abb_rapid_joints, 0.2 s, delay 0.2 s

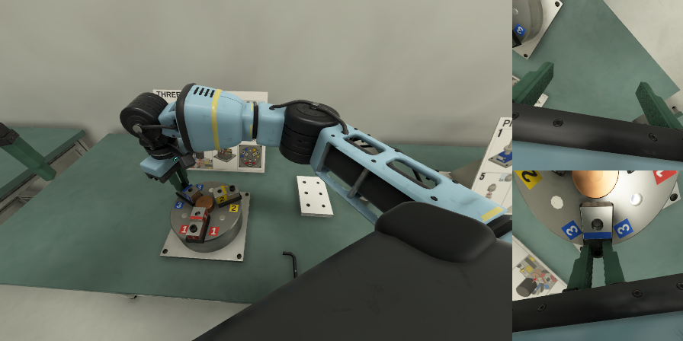R joints 115 4 -85 69 -94 94 -157, 559 19 133, 1 0 -100, -67 75 -1, 15. L joints 137 44 -87 93 106 -106 51, 514 252 303, -1 0 -100, 0 100 0, 110. Torso joints 401. Base. Head -26 46. Camera 188 -35 507, 63 -30 -72, -44 -90 0
T_ROB_R: MoveAbsJ [114.9,3.9,-84.7,68.7,-94.5,93.8,-157.2], vmax, fine, tool0;
T_ROB_R: g_MoveTo 14.9;
T_ROB_L: MoveAbsJ [136.7,44.3,-87.0,92.8,105.6,-105.8,51.2], vmax, fine, tool0;
T_ROB_L: g_MoveTo 110.0;
Set_torso [401.3];
Set_base [0.0,0.0,0.0];
Set_head [-25.9,45.9];

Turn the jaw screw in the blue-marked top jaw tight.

T_ROB_R: MoveAbsJ [114.2,3.9,-83.7,69.1,-95.7,94.4,-103.1], vmax, fine, tool0;
T_ROB_R: g_MoveTo 0.3;
Set_base [0.0,0.1,0.0];
Set_head [-25.8,45.8];
